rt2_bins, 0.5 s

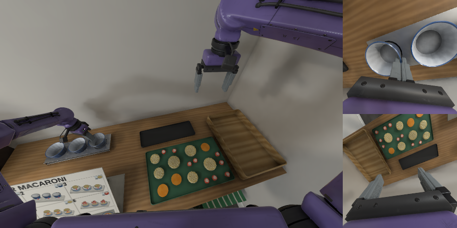R 468 -160 1278, 0 0 -100, 0 100 0, 94. L 500 487 885, -5 -19 -98, 29 94 -19, 5. Base. Head -2 49. Camera 128 -3 1530, 65 -3 -76, -4 -100 0

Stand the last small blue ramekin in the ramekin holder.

0 128 128 128 128 128 128 0 128 128 118 128 128 128 203 128 128 128 128 128
